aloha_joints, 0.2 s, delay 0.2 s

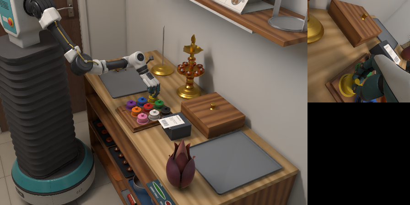R joints 1 40 77 3 -76 86, 355 -616 859, 0 0 -100, 6 -100 0, 6, tips 15 34 124, 24 56 125, 6 55 125, -10 43 56, -22 42 50. Torso joints 447. Base. Camera -891 -1726 1924, 62 55 -56, 67 -74 2
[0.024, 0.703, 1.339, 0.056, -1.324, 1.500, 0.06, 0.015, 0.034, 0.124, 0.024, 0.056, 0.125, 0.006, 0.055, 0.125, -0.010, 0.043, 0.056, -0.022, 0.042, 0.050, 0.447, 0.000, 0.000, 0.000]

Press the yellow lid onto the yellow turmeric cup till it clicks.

[0.015, 0.717, 1.362, 0.071, -1.340, 1.504, 0.25, 0.015, 0.024, 0.123, 0.026, 0.069, 0.125, 0.006, 0.068, 0.124, -0.010, 0.042, 0.058, -0.022, 0.041, 0.051, 0.447, 0.000, 0.000, 0.000]
